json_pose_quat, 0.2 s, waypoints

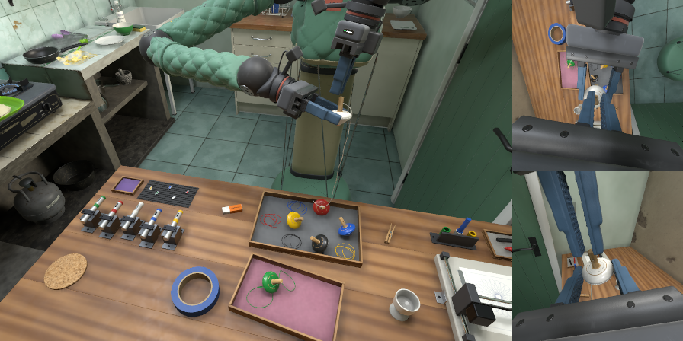R 823 -49 366, 38 91 -19, 91 -32 27, 48. L 804 -57 420, 18 -17 -97, -89 40 -23, 11. Camera 1385 -134 692, -74 -12 -67, -16 99 -1
{"right": {"position": [0.823, -0.049, 0.366], "rotation": [0.278, -0.577, -0.512, -0.572], "gripper": 0.048}, "left": {"position": [0.804, -0.057, 0.420], "rotation": [0.030, -0.533, 0.837, -0.120], "gripper": 0.011}}

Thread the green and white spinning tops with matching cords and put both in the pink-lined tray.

{"right": {"position": [0.823, -0.050, 0.365], "gripper": 0.039}, "left": {"position": [0.806, -0.060, 0.407], "rotation": [0.027, -0.532, 0.836, -0.132]}}
